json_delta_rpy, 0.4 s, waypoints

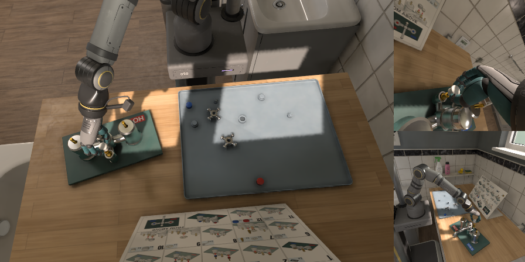R 478 -278 965, 0 0 -100, 84 -54 0, 16, tips 13 25 104, 20 54 105, 5 53 105. Base. Camera 747 -16 1600, -42 0 -91, 7 100 -3

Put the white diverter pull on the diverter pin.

{"arm": {"position": {"x": -0.1, "y": -3.9, "z": -4.7}, "rotation": {"roll": 0.0, "pitch": 0.0, "yaw": -0.2}, "grip": 0.02, "thumb": {"thumb_x": 1.7, "thumb_y": 15.2, "thumb_z": -4.8}, "index": {"index_x": -2.0, "index_y": -9.0, "index_z": -3.0}, "middle": {"middle_x": -0.2, "middle_y": -7.1, "middle_z": -2.7}}, "base": {"forward": -0.1, "left": 0.0, "turn_left": 0.0}}
